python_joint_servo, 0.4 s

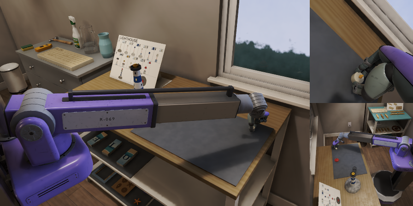R joints 21 79 289 30 -54 -56, 853 -209 825, 0 0 -100, 92 38 0, 18, tips 15 29 121, 24 62 123, 6 62 122, -8 29 70, -17 31 61. Torso joints 676. Camera 23 -703 1565, 45 71 -54, 81 -58 -9
arm.servo_j([0.360, 1.375, 0.289, 0.532, -0.946, -0.976])
arm.gripper.move(0.018)
arm.move_thumb(0.015, 0.029, 0.121)
arm.move_index(0.024, 0.062, 0.123)
arm.move_middle(0.006, 0.062, 0.122)
arm.move_ring(-0.008, 0.029, 0.070)
arm.move_little(-0.017, 0.031, 0.061)
torso.move(0.676)

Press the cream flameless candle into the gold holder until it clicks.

arm.servo_j([0.299, 1.414, 0.239, 0.491, -0.951, -0.888])
arm.gripper.move(0.003)
arm.move_thumb(0.016, 0.045, 0.116)
arm.move_index(0.023, 0.055, 0.121)
arm.move_middle(0.006, 0.055, 0.120)
arm.move_ring(-0.008, 0.029, 0.065)
arm.move_little(-0.017, 0.031, 0.058)
